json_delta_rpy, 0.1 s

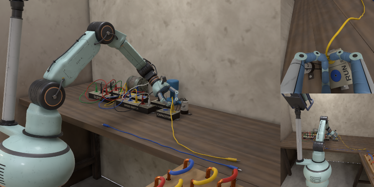R 525 -252 67, -3 -77 -63, -60 52 -61, 5, tips 0 -9 131, 12 9 133, -9 -2 130. Base. Camera -757 -1166 560, 72 64 -26, 66 -75 -1

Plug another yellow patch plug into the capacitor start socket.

{"arm": {"grip": 0.00}}
